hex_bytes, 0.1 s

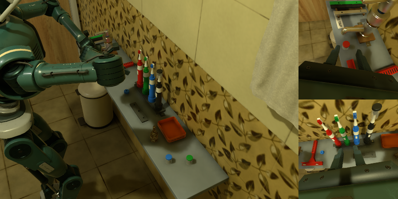R -106 779 1053, 60 67 43, 58 1 -82, 29. L -309 922 1404, -3 69 72, 100 1 3, 47. Camera 1003, 0 67 74, 100 0 0

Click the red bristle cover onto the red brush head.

7F08697E48B0808774BD67DD7FF82684B8057BA932
